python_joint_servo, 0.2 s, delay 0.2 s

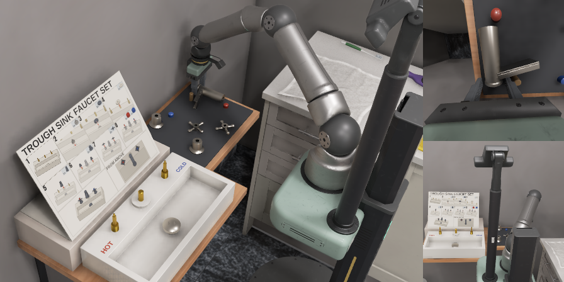R joints 31 58 18 74 -20 51 -11, 635 -223 35, 0 -1 -100, -5 100 0, 50. Torso joints 539. Camera -207 1254 1382, 33 -64 -69, -85 -52 7
arm.servo_j([0.535, 1.017, 0.308, 1.292, -0.347, 0.886, -0.196])
arm.gripper.move(0.050)
torso.move(0.539)

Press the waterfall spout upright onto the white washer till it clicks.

arm.servo_j([0.534, 1.026, 0.305, 1.291, -0.348, 0.878, -0.195])
